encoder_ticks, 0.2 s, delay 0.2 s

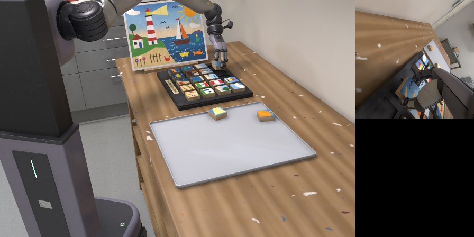R joints 109 22 -33 56 -3 -71 112, 429 -504 58, 3 13 -99, -85 -52 -9, 39, tips 12 13 104, 20 65 105, 6 65 106, -9 37 46. Torso joints 749. Base. Camera -925 -725 610, 83 25 -51, 26 -96 -5
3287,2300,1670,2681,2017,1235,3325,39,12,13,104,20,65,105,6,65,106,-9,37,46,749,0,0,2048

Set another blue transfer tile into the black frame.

3250,2310,1683,2655,2025,1243,3331,24,13,26,102,19,59,104,5,59,104,-9,37,46,749,0,0,2048
